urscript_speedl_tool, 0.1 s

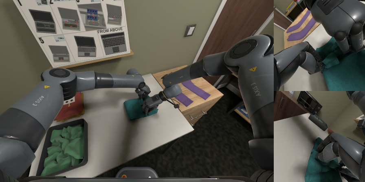R 69 597 344, -27 96 -5, -93 -27 -24, 2, tips 16 36 124, 24 54 125, 6 55 126, -13 49 121. L 40 601 463, -22 97 -7, -93 -23 -29, 1, tips 16 -31 123, 24 -48 124, 6 -48 125, -13 -48 121. Base. Head 0 49. Camera 639, 0 75 66, 100 0 0

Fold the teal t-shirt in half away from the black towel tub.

speedl(in_tool([-0.004, -0.009, 0.003, 0.00, 0.00, 0.00]), a=5) # right
rq_move(255) # right
set_thumb([0.000, 0.000, 0.000]) # right
set_index([0.000, 0.000, 0.000]) # right
set_middle([0.000, 0.000, 0.000]) # right
set_ring([0.000, 0.000, 0.000]) # right
speedl(in_tool([0.000, 0.000, 0.004, 0.00, 0.00, 0.00]), a=5) # left
rq_move(255) # left
set_thumb([0.000, 0.000, 0.000]) # left
set_index([0.000, 0.000, 0.000]) # left
set_middle([0.000, 0.000, 0.000]) # left
set_ring([0.000, 0.000, 0.000]) # left
set_base([0.000, 0.000, 0.00])
set_head([0.00, 0.00])
